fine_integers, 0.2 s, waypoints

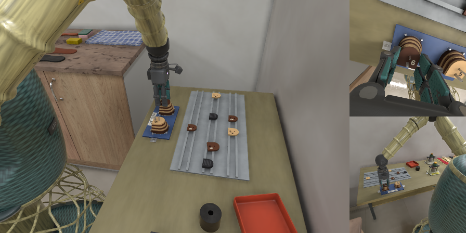R 542 235 66, 1 -1 -100, -28 -96 0, 40. Base. Camera 535 -573 591, 5 79 -61, 99 -10 -4
54231,23459,6636,31053,-4448,134,4008,0,0,0

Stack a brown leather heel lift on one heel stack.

54263,23444,6325,31066,-4447,157,3428,-3,0,-4
